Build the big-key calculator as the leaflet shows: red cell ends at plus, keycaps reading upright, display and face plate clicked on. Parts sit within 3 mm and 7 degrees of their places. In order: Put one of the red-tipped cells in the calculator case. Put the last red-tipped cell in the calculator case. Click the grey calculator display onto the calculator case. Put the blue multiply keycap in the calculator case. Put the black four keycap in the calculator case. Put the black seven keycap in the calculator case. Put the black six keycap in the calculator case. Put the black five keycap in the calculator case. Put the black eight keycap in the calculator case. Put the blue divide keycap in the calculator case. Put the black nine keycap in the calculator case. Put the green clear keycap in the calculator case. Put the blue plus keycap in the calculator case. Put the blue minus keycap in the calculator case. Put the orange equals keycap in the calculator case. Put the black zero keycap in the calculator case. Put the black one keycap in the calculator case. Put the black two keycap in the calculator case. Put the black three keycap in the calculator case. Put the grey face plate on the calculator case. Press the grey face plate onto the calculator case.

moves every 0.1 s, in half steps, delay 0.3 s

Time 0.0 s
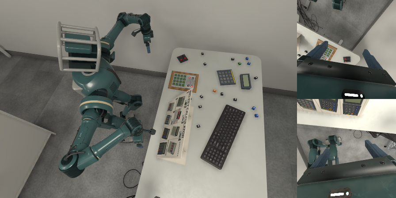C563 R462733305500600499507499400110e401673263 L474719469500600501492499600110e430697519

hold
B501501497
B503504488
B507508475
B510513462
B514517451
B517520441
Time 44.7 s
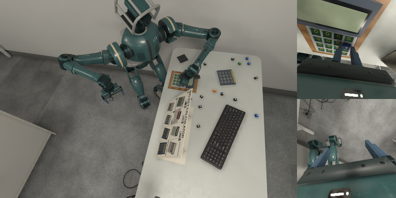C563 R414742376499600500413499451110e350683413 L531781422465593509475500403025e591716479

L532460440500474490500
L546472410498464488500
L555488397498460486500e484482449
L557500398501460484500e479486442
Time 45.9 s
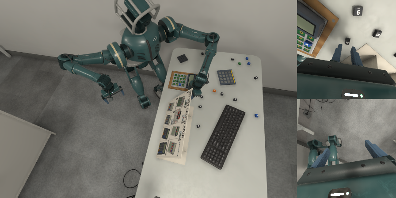C563 R414742376499600500413499451110e350682413 L548775390481598497520501402028e584712461

L500514500500498500500
L500528500
L500532500500498500500
L502524500
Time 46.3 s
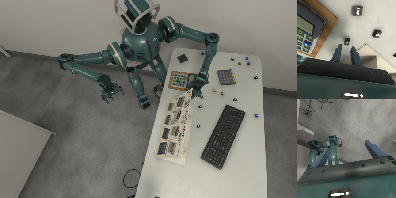C563 R414742376499600500413499451110e350682413 L548776390481598496521500402028e584712461

L500516500
L500512500500500500484
hold
hold
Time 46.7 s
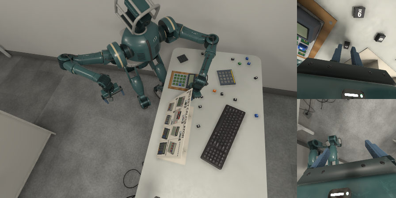C563 R414742376499600500413499451110e350682413 L548782390481598496522500402028e584715461

hold
L500496500
L500478502500502500500
L499458508500510500500
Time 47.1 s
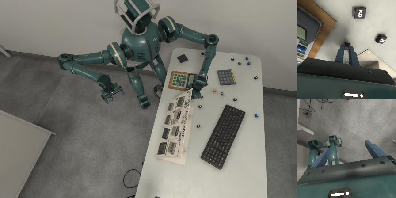C563 R414742376499600500413499451110e350682413 L548782390481598496522500402015e584715461

L494442525500536500500
L488438549500564500500e511468520
Re502494498 L483446570500582500500e514470528
L481462584500588500500e515480535
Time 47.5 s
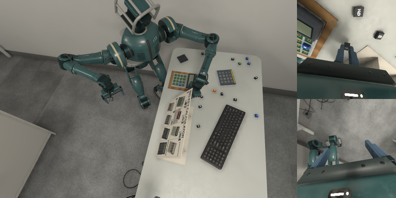C563 R414742376499600500413499451110e350682413 L548775392481598498511500401015e585712463

L480476592502592500500e514488537
L479482594502592500500
L479490594502592500500
L479496596502592500500
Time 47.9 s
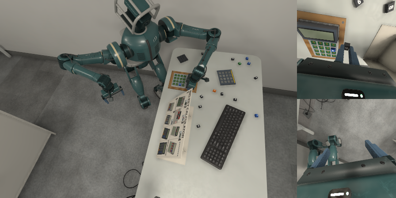C563 R414742376499600500413499451110e350682413 L544766409483598509451500413015e588707470

L481504594502592500500e509498532
L482512588500590500500e508496530
L486520579500586500500e506508523
Re500498498 L487528567502578500500e504514515
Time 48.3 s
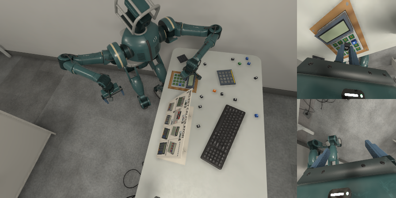C563 R414742376499600500413499451110e350682413 L540765428493598518408500462015e590707477

L491534545502560500500
L494536525500540500500
L499520508500520500500
L500508502
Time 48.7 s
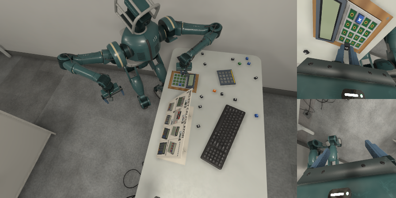C563 R414742376499600500413499451110e350683413 L538771442504598520401501516015e591709480

hold
hold
L500500500
L500502500
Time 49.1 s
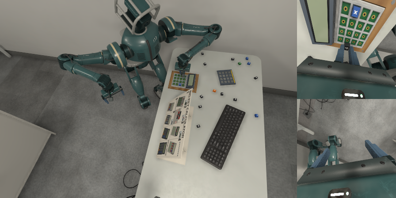C563 R414742376499600500413499451110e350682413 L538773443506598519403501525015e591710480

L500516500
L500530500
L500532500
L500526500
L500518500
L500512500498500500515
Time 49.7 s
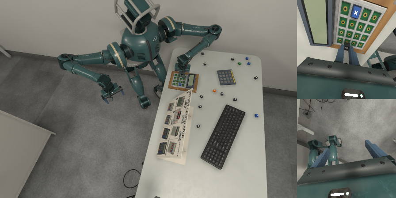C563 R414742376499600500413499451110e350682413 L538777443506598519403501524015e591713480

L500506500500500500506
hold
L500500500500500500500
L500496500
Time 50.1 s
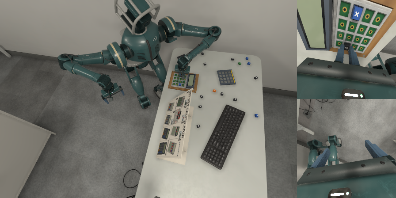C563 R414742376499600500413499451110e350682413 L538781443506598519403501524022e591714480

L500482500
L505466497500496500511
L525452484498476500500
L550446467494456501500
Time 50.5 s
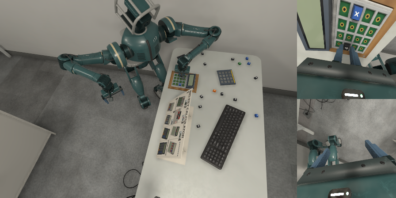C563 R414742376499600500413499451110e350682413 L538780443506598519403501524021e591714480

L574456451492442501500
L590468439492436499500e503482531
L601480435494436499500e503486521
L604488433492440499500e501496508
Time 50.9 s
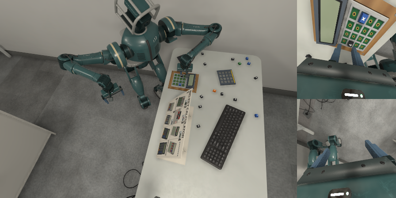C563 R414742376499600500413499451110e350682413 L545770439501599517400501503032e593709487

L606494434492440497500e499500494
L606498432495440495500e497500479
L606502432495440495500e496498473
L606506432493440493500
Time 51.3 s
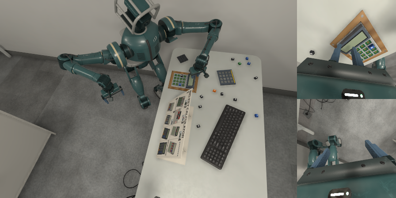C563 R414742376499600500413499451110e350682413 L565766425495599511409500459032e593708489

L606510434493440491500
L604516433495438491500
L597524438495438491500
L585532447495442491500
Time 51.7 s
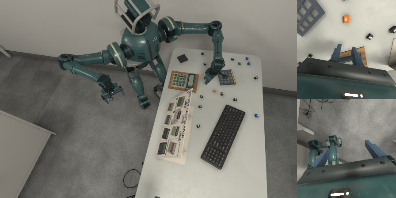C563 R414742376499600500413499451110e350682413 L587766411495600505435500424032e592708481

L560536463497456493500
L534538477499470496500
L514526490499484496500
Le501494496
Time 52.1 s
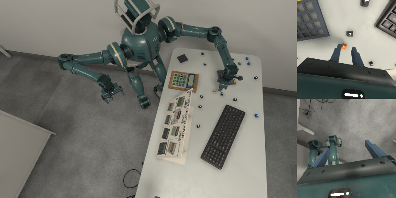C563 R414742376499600500413499451110e350682413 L606771399498600501473500404032e588712470

hold
hold
hold
L500514500
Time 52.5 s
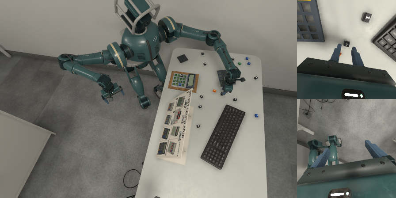C563 R414742376499600500413499451110e350683413 L609776397500600500483500402032e587712468

L500528500500498500500
L500532500500496500500
L500526500
L498518500
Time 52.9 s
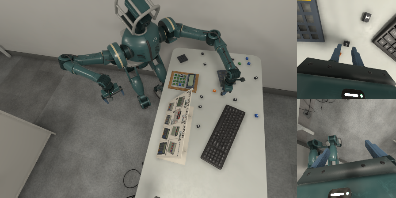C563 R414742376499600500413499451110e350683413 L609777397500600500483500402032e587713468

L498512500500500500484
hold
hold
hold
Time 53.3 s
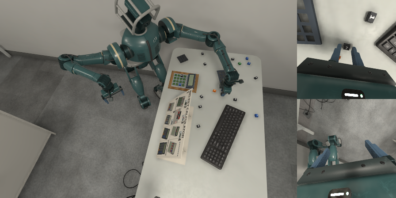C563 R414742376499600500413499451110e350683413 L609782397500600500484500401032e587715468

L500496500
L500480500
L498458502
L482434511
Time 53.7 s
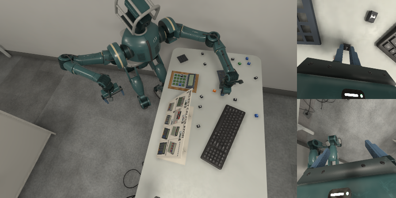C563 R414742376499600500413499451110e350683413 L609783397500600500484500401020e587715468

L464420525500502500500
L439424541e518458555
L418438556502504502500
L403456566502504502500
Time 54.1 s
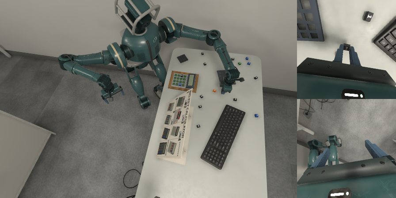C563 R414742376499600500413499451110e350683413 L606773399500600499484500401019e589710473

L398470567502504502500
L396480569
L394488570502504502500e504490551
L394496570
